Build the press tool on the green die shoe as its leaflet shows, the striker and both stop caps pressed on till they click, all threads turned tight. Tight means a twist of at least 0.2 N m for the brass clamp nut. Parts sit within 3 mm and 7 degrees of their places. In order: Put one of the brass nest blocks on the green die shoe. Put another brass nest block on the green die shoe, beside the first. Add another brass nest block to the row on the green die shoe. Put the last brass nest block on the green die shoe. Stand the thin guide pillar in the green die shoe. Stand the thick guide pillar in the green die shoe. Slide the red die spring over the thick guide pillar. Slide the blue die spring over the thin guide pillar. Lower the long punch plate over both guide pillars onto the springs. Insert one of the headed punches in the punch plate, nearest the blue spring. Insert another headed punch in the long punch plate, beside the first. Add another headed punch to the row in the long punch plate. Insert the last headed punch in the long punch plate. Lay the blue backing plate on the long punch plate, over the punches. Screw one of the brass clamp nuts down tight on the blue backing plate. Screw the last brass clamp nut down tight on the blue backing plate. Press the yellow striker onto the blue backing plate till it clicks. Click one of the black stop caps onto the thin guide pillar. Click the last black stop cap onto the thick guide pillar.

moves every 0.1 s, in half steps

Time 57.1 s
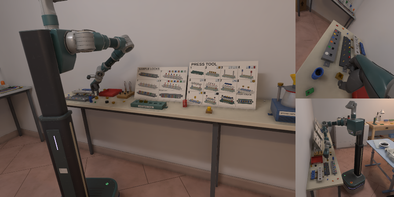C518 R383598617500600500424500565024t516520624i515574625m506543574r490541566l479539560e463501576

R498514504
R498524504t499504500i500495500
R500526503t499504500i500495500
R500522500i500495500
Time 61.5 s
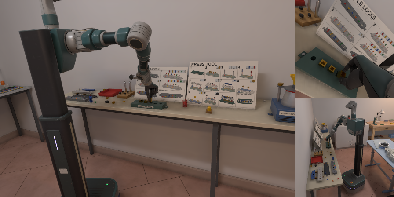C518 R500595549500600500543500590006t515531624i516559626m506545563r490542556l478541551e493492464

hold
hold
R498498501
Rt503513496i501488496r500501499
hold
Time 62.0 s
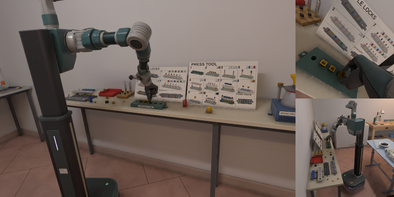C518 R500595549500600500543500590006t516531624i516559626m506545563r490542556l478541551e493492464

R498500501
R500500503
Rt500512496
hold
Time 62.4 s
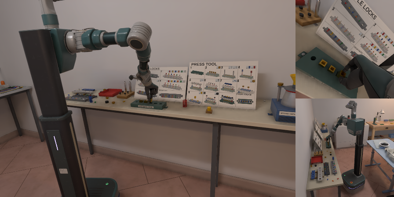C518 R500595549500600500543500590006t517532624i516559626m506545563r490543556l478541550e493492465

hold
R498500501500496500500e500504500
R499502506500486497500e501504502
R499504506500484497500
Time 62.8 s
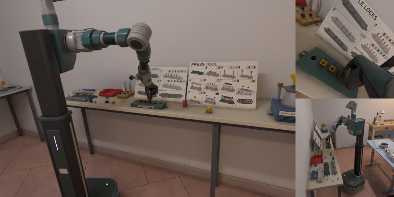C518 R500595550500600500541500591006t516532624i516559626m506545563r490543556l478541550e493493464

R500506503e502504503
R498506501500496500500
R498506501e495514494
R497506500e496516495
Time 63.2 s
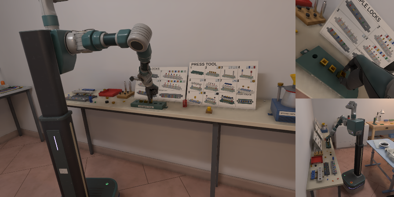C518 R500597550501600500535499594006t516532624i516559626m506545563r490543556l478541550e493494464

R497508500
R497508500
R498510501
R497512500
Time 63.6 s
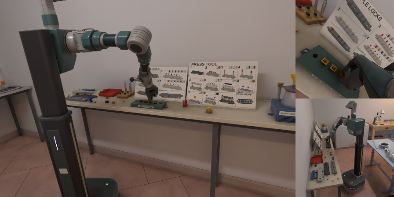C518 R500598550501600501535499594005t516532624i516560626m506545563r490543556l478541550e493497464

R497498500
Rt500510497
hold
hold
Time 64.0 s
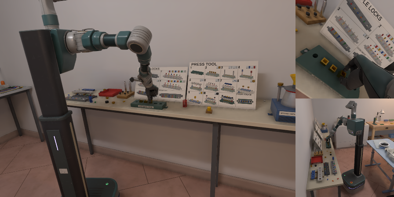C518 R500598550501600500535499594005t516532624i515560626m506545563r490543556l478542550e493496464

hold
hold
R499500498
R499504498
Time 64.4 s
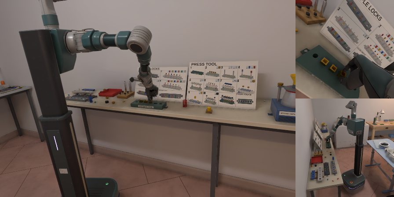C518 R500598550501600500535499594005t516532624i515560626m506545563r490543556l478542550e493496464

R499508498501500502500
R497510500e498514497
R497510500e498514497
Re496514495
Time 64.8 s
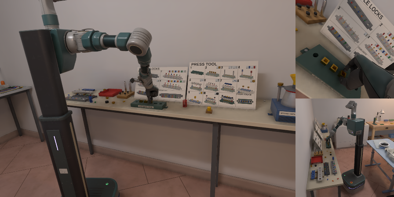C518 R500600551500600501535499594005t516532624i516560626m506545563r490543556l478542550e492499463

R498504497
hold
hold
R497500500
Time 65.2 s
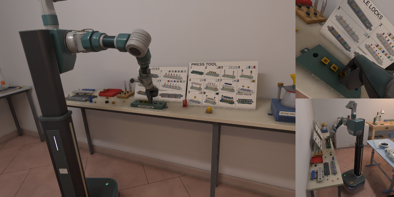C518 R500600551500600502535498594005t516532624i516560626m506545563r490543556l478542550e492500463

hold
hold
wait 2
R499500498
Rt499506499i501492498
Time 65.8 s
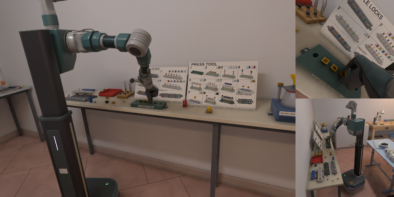C518 R500600550500600501535499594005t516532624i516560626m506545563r490543556l478542550e492499463

Rt500501500i500499500
Rt500499500i500501500
Rt500499500i500502500
Rt500498500i500502500
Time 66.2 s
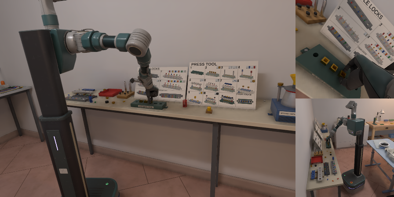C518 R500600550500600501535499594008t516530624i516561626m506545563r490543556l478542550e492499463

Rt500498500i499503500
Rt500493500i499510500m500500502r500498502l500499502
Rt499490500i499516499m500500504r500499504l500499503
Rt500493500i500516499m500499504r501497505l501498506
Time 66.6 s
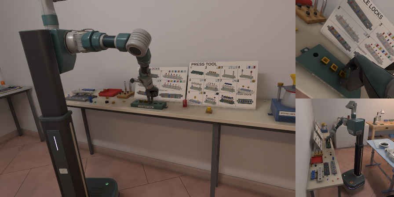C518 R500600550500600501535499594019t515524624i515570626m506545565r490541558l478541552e492499463

Rm500499507r500499506l501498505
Rt500499500i501500500m500499507r500500504l500500502
R497498500i500496500m500500506r500501503l500500502
Ri500495500r500500502
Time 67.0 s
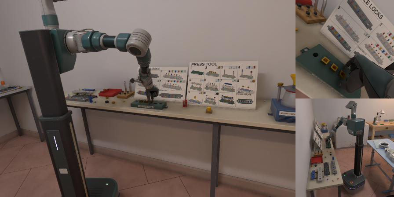C518 R500600550500600501535499594025t515520624i515577625m506543573r490541563l478540556e492499463

Rr500500502l501499503
R498490501l501500502
R498472501r500500501
R492452509501504502500
